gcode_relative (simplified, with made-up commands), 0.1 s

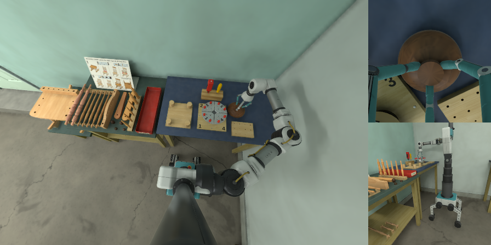R 619 -412 913, 0 0 -100, -87 -49 0, 42, tips 0 -25 199, 24 15 199, -24 14 199. Base. Camera 65 -5 1852, 36 4 -93, 11 -99 -1

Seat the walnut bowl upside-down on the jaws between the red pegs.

G91 G1 X0.2 Y0.1 Z5.7 A0.0 B0.0 C0.0 S26.8
